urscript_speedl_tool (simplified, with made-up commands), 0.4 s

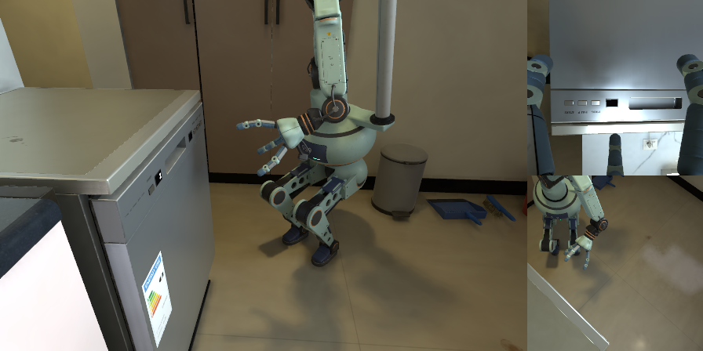R -25 374 860, -88 47 -1, -22 -43 -87, 142, tips 0 -82 147, 71 41 147, -70 41 147. Camera 1086, 0 47 88, 100 0 0

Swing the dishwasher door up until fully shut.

halt
